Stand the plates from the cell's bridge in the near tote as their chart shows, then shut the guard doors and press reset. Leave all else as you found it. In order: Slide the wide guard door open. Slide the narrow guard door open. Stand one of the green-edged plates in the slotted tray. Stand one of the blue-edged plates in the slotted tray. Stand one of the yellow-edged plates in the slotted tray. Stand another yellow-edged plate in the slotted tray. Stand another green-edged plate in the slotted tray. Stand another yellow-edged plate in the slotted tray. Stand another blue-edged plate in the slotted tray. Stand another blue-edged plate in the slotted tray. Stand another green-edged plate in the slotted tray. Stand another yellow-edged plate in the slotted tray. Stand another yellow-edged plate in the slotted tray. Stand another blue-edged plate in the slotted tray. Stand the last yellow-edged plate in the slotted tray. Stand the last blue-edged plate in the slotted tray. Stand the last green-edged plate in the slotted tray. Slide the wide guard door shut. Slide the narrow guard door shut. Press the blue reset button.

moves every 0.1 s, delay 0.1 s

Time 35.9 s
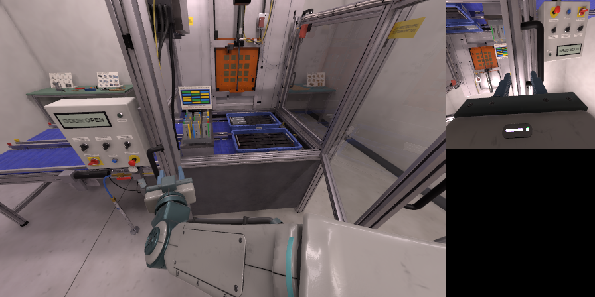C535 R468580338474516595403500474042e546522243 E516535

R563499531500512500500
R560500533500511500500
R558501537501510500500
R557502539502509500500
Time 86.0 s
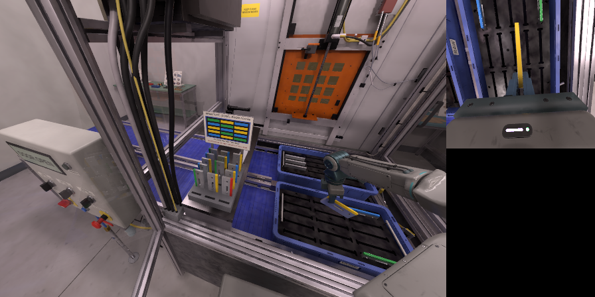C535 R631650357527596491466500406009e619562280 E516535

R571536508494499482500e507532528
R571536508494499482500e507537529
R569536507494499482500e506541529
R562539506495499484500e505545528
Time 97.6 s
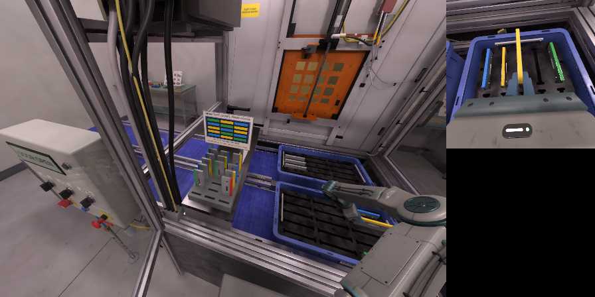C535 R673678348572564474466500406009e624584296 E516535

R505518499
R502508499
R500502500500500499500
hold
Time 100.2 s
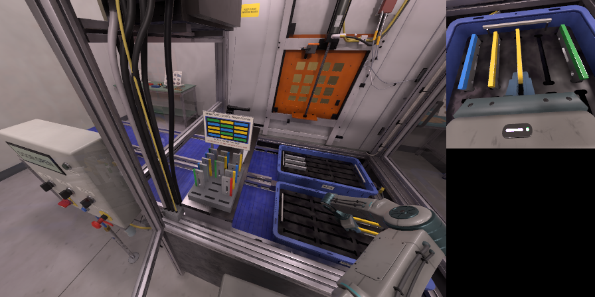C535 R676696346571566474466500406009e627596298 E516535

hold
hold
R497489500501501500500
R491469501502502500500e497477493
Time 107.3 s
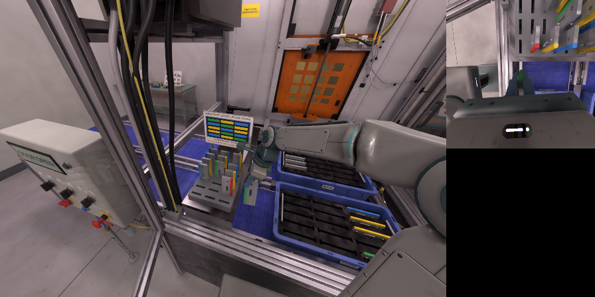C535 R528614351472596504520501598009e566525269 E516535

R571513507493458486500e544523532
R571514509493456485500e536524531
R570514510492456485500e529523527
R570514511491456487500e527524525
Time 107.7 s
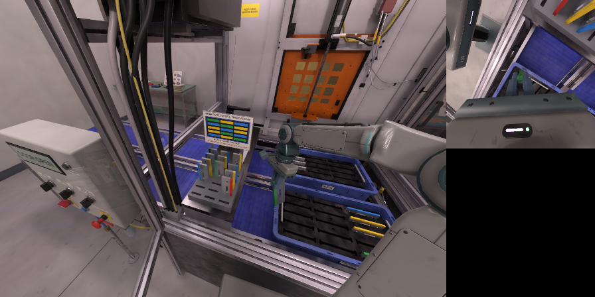C535 R557619352494599485463511592009e583534280 E516535

R571516512489457489500e525524524
R571518512485457490500e524526524
R569519512482457491500e523528525
R567521513479459492500e521531526
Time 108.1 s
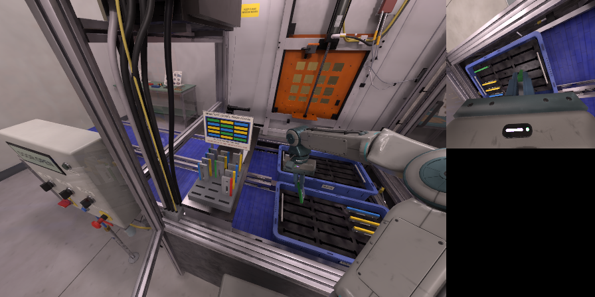C535 R590627357526593474417535543009e597547293 E516535

R566522513477461493500e518532526
R564523514473462494500e515534528
R562523514470464495500e511535529
R560525515468466495500e508536529
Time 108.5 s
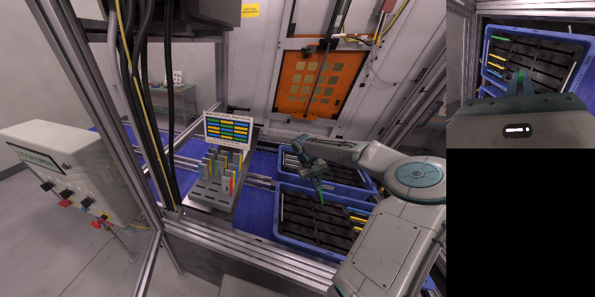C535 R614635362547582466412546487009e602557301 E516535

R559525515467467495500e505536528
R558525515466468495500e503535525
R557526516466468494500e502534522
R553531516469470495500e503534519
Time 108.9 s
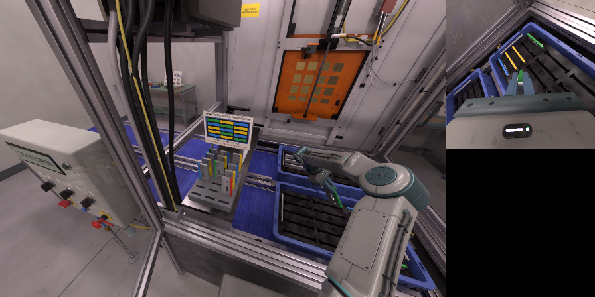C535 R639646368569560461434530431009e605572312 E516535

R547536514472474495500e505535516
R532537509482483497500
R516534504492492498500
R505521501497497499500
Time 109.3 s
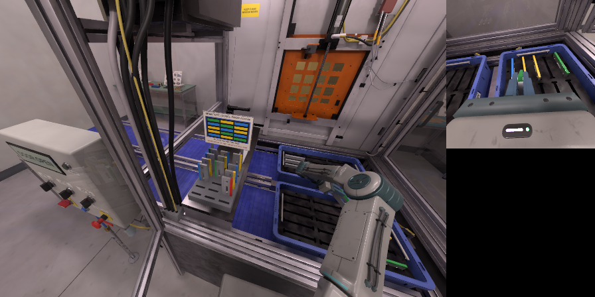C535 R658660373585543468464502407009e607586318 E516535

R501508500
hold
hold
R500500500
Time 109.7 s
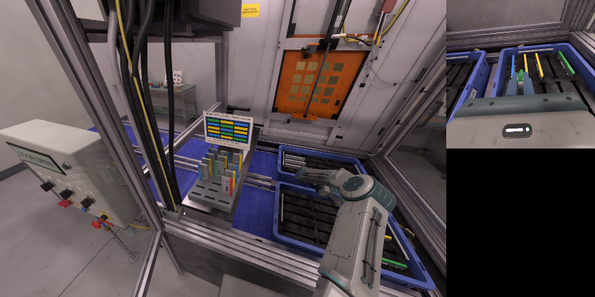C535 R659666373586541470467499406009e607589320 E516535

R500501500
R500505500
R499511500501500501500
R493514502502500506500
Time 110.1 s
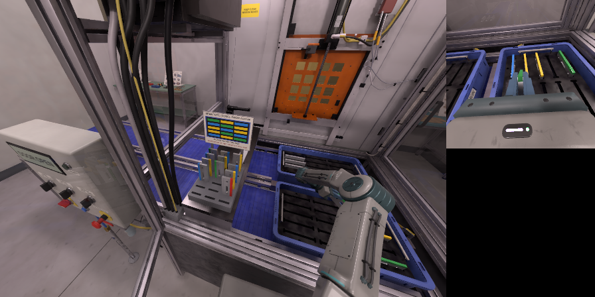C535 R659668373586542470467500406009e607591320 E516535

R486513505504500512500e507500493
R480513507506500517500
R478519507507500521500
R479522507507500522500
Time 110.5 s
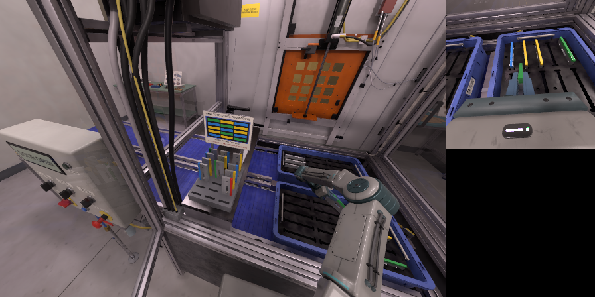C535 R653672376578557473467500406009e609590319 E516535

R480523506507500522500
R480526507508500523500e518508485
R481528507508500524500
R484526505507500523500
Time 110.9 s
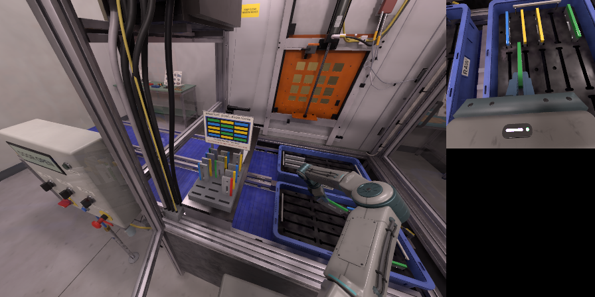C535 R645680378560577479466500406009e613591315 E516535

R489522503507500520500
R493515502505500513500
hold
R501501499498500496500
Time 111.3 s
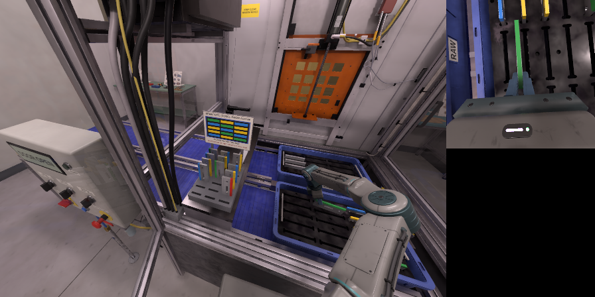C535 R641687380543589485467500406009e618594311 E516535

R503497496496500489500
R502496493496500488500
R501497490497500492500
R501499492
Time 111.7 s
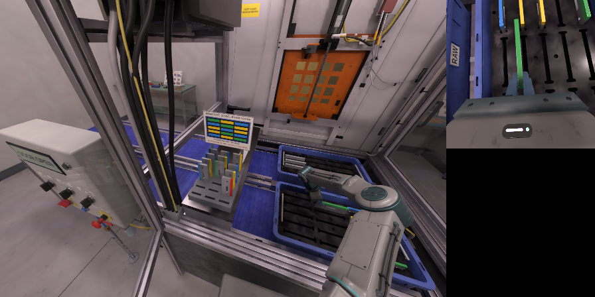C535 R642686377554582481467500406009e616593313 E516535

R500499496499500498500e502501498
Re502502498
hold
hold
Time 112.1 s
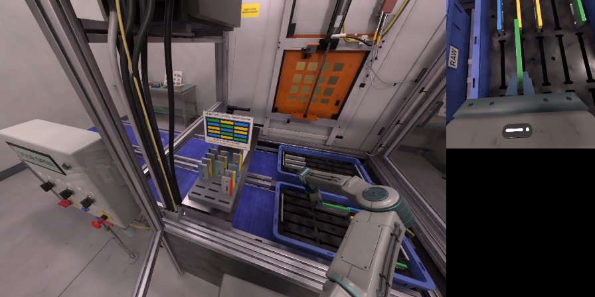C535 R642686376556580480467500406009e616593313 E516535

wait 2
R501503496500500498500
R501506492
R500508494
R499508498500499499500
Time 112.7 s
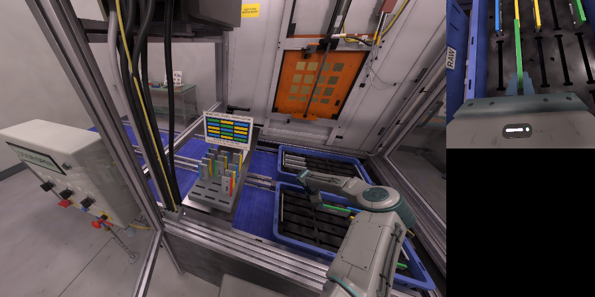C535 R642688374557579480467500406009e616593312 E516535

R498507501
R496505501500500499500
R498505501500501501500
R500508500501500503500
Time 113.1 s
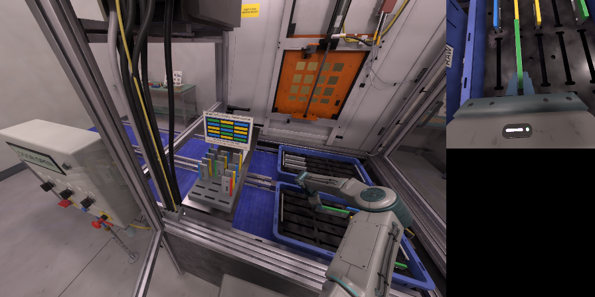C535 R641691374558579480467500406009e616595313 E516535

R502512499501500504500
R502514498501500504500
R501509500501500503500
hold
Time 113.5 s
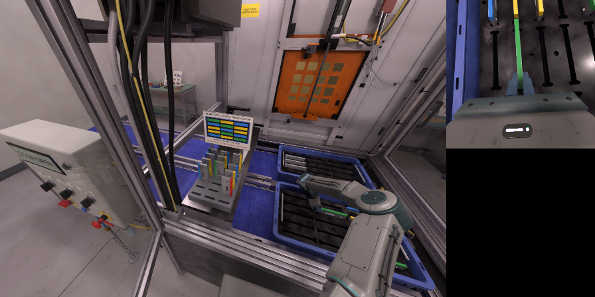C535 R642696374553583481467500406009e617597312 E516535

hold
hold
R500500500500500500518
hold
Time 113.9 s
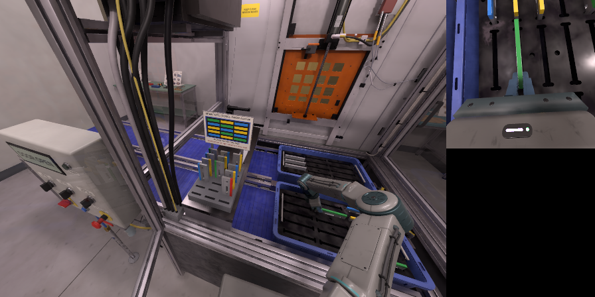C535 R642696374552583482467500406009e618598312 E516535

hold
hold
R499497500
R495480500500500501500e501488494
R489461500501500503500e502475488
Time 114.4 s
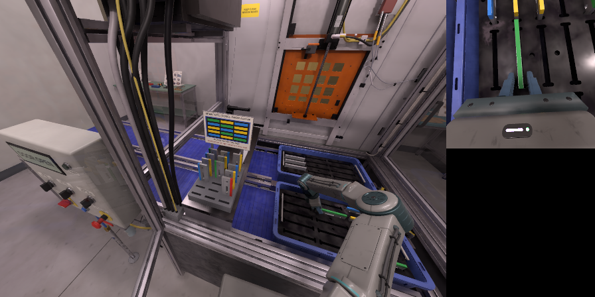C535 R642696374552583482467500406027e618598312 E516535

R474452498503500509500e503466482
R460453497505500515500e504465477
R451456496505501519500e505469475
R448457496505501521500e505474474
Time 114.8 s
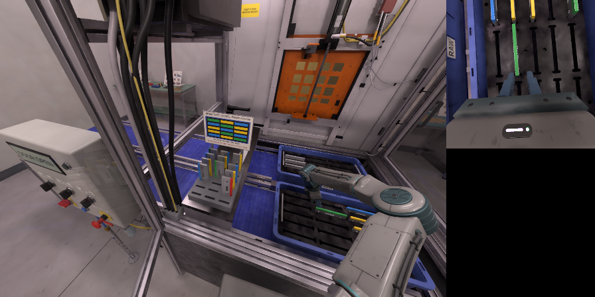C535 R629675373539591487467500406027e620581302 E516535

R446457496506501521500e505478475
R445457497506500521500e506483476
R444458497506500521500e506487478
R442460498506501522500e505491481
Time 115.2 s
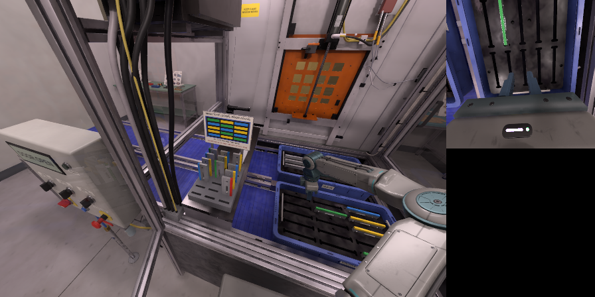C535 R609659372515599494467499406027e621575294 E516535

R441460499507501522500e505494483
R440460499507500521500e505497486
R439462499507500521500e506501490
R438464500507501521500e506504493
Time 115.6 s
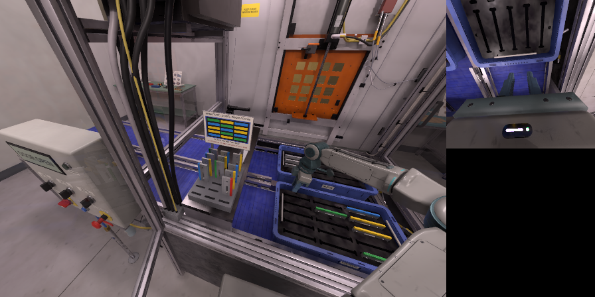C535 R585642371485599504467499406027e623571287 E516535

R437465501507501521500e505506497
R436465501507500521500e504508500
R436466502507500521500e503509503
R436466502508500520500e502509506
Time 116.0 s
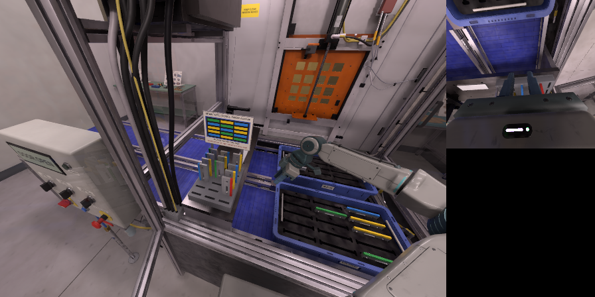C535 R559627371458590514467499406027e624572285 E516535

R435467503508500520500e500509511
R435471505507501519500e498510517
R437485511505501516500e492510526
R440499516504500513500
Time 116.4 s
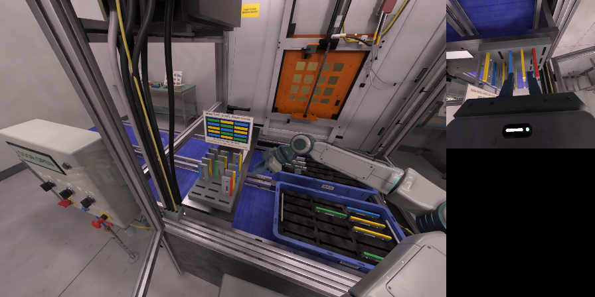C535 R533613372436573523467500406027e624575290 E516535

R455511514503500508500
R472515510502500504500
R487512505
R494507503
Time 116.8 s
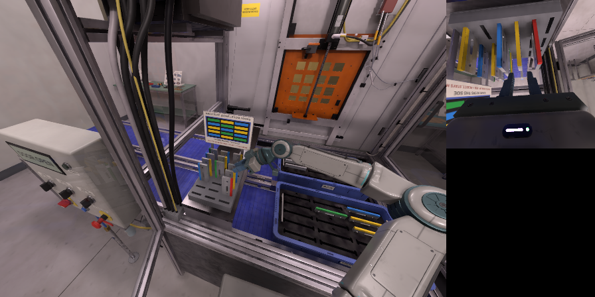C535 R514615377428564525467500406027e619578300 E516535

hold
hold
hold
hold
hold
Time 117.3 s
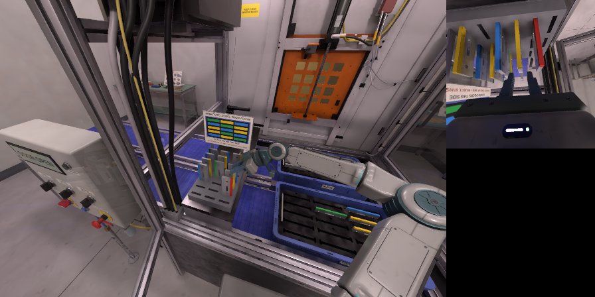C535 R512617378427564526467500406027e618578302 E516535

R500511500
R500522500
R500526500
R500521500
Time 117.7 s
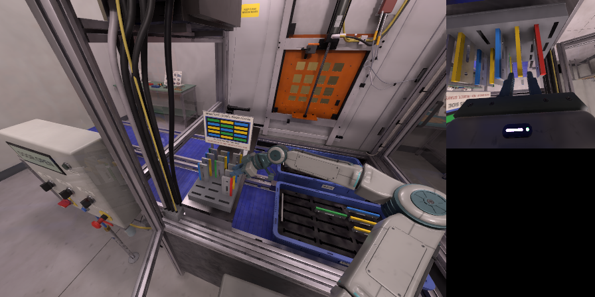C535 R512623378427564526467500406027e618580302 E516535

R500513500
R501505500500501501473
hold
R500499499500500500500
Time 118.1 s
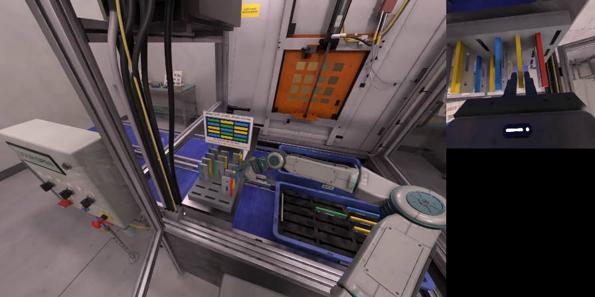C535 R512628378427563526466500406009e619582303 E516535

hold
R500497500
R501487500
R501475500
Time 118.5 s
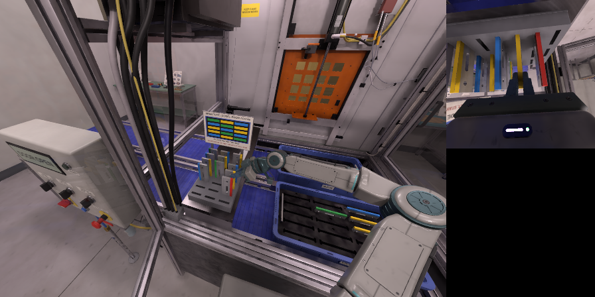C535 R512627378427563526466500406009e619582303 E516535

R500466500
R503464499500500499500e499489494
R521475494499500495500
R542491489497500490500
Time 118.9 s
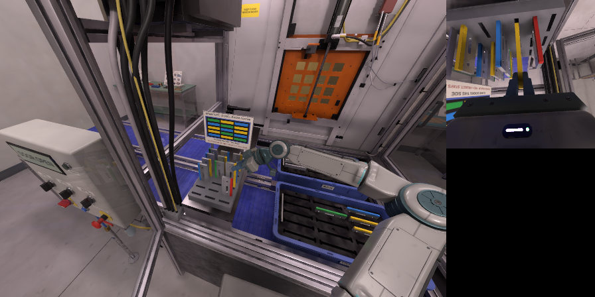C535 R514614377428565526466500406009e618577301 E516535

R557504490495500485500
R564512494494500482500
R566520500493500480500e501490486
R567524504493500480500e498493494
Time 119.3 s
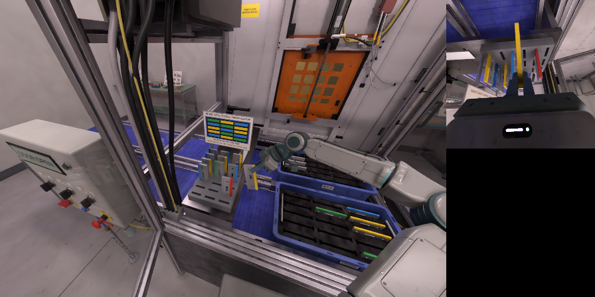C535 R538616374445581521466501406009e621571291 E516535

R566526507493500479500e496493499
R566526507494500479500
R565527507494500479500
R565528507493501479500
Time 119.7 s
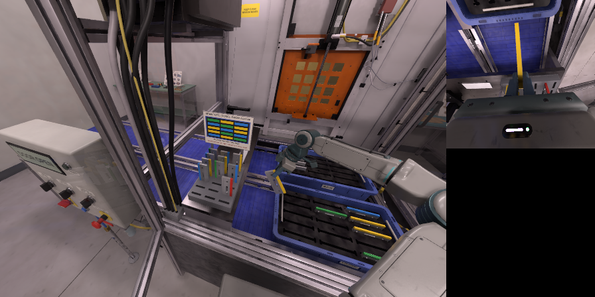C535 R565627377471595512467502406009e620568290 E516535

R564529508493501478500e492500513
R563530508493500478500
R563532508493500479500
R561533509493500479500
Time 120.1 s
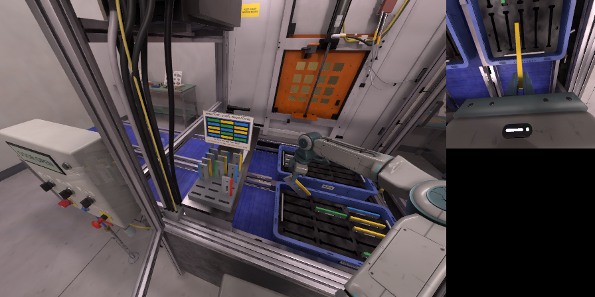C535 R595641380504600501467502406009e615568296 E516535

R559535510492500478500e492515526
R558536511492500478500e492521528
R556538511492500478500e491525529
R555538510492500478500e490528530
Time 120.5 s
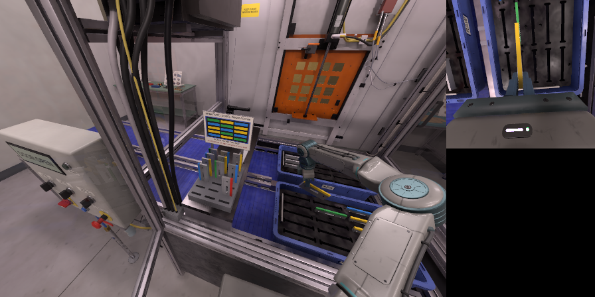C535 R619657385533594489467501406009e612576308 E516535

R554537511492500479500e489532531
R553538511492500479500e488538531
R546542510493499481500
R537544508495499485500
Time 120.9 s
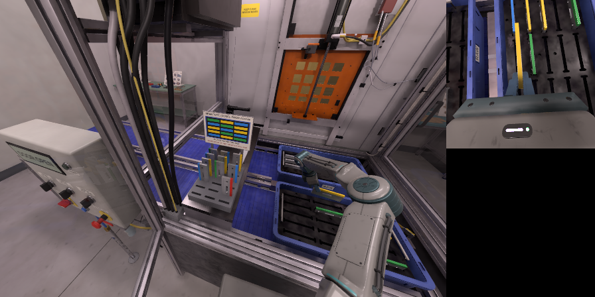C535 R639671388555581480466500406009e609587317 E516535

R524538504497499491500
R512530501
R503518500500499498500
R500508500
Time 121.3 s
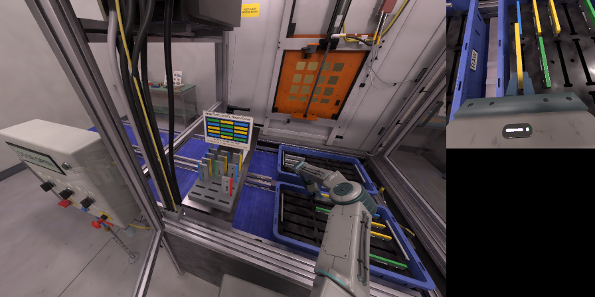C535 R648686390563574478467500406009e606602325 E516535

R500502500
hold
hold
hold
hold
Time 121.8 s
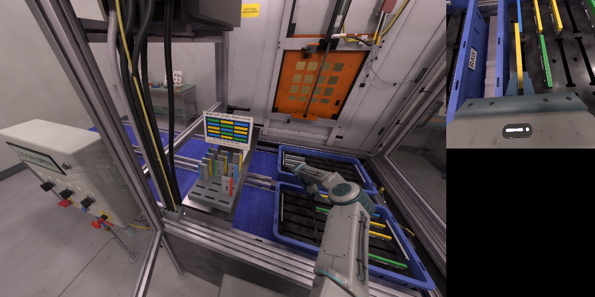C535 R648687390564574478467500406009e606603325 E516535

R500502496
R499504492499501499500e505502496
R500507493e504505497
R500508498
R497507501
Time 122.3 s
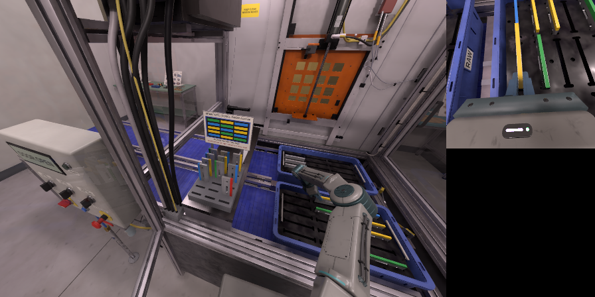C535 R647689388564573477466500406009e607604324 E516535

R495504502500500499500
R497505501500500500500
R500508500501500503500
R502512499502500505500
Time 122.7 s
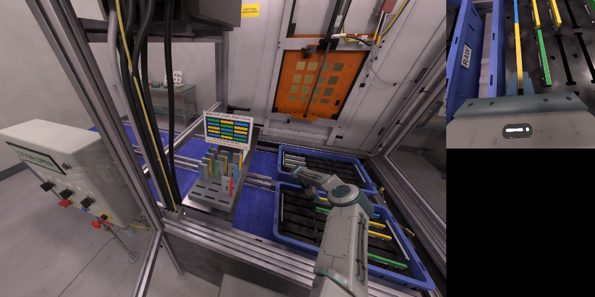C535 R646692388564573477466500406009e606606325 E516535

R502513499502500505500
R501509499
hold
hold
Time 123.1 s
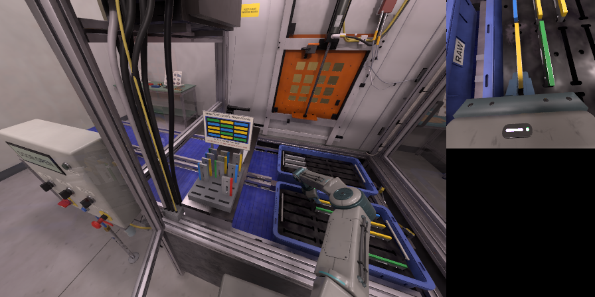C535 R647697388559578478466500406009e608608324 E516535

R500500500500500500518
hold
hold
hold
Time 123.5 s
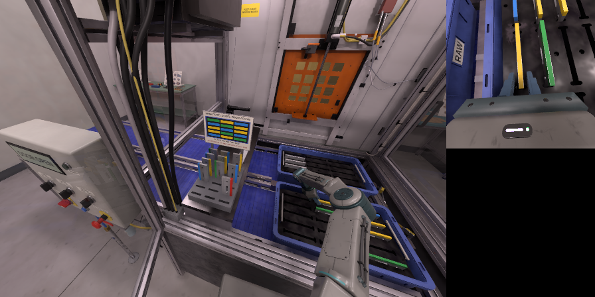C535 R647697388559578479466500406027e608608324 E516535

R499497500
R495479500501502500500
R488459499504506501500e502469492
R473450494510516502500e504462488
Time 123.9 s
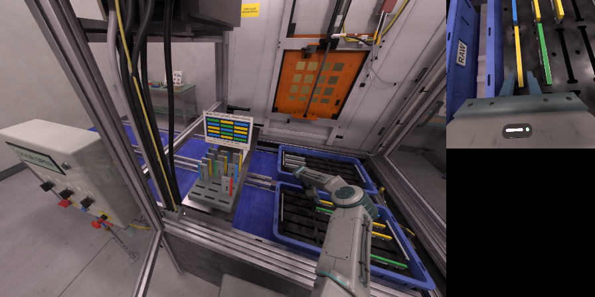C535 R645691388559578478464501407027e608605323 E516535

R458452489516526503500e503460486
R449454488519532503500e501459484
R447455487520534504500
R446456488520535504500
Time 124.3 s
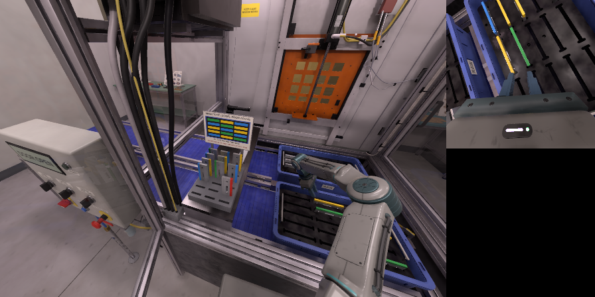C535 R625668383545586478428521433027e609584316 E516535

R445457488520536504500
R443458489518537504500e493465482
R443459489517537505500e492467483
R442460490515537505500e488468484
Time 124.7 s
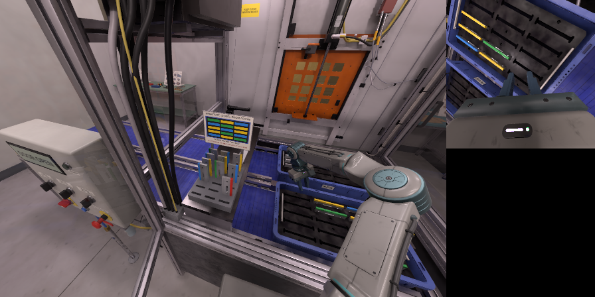C535 R602650378530594483405528485027e606568308 E516535

R441461491514537506500e484468485
R438462491512537506500e481470487
R438463492510538507500e479471488
R437465492509538508500e478472489
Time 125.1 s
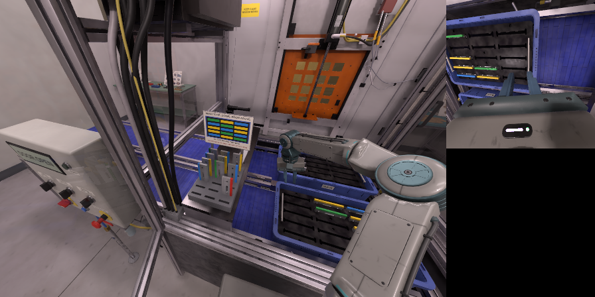C535 R580636375517598487408520534027e601558303 E516535

R436466494508538508500e477474489
R435467495507537508500e474476490
R433469497506536509500e472477490
R431473500505535509500e471481495
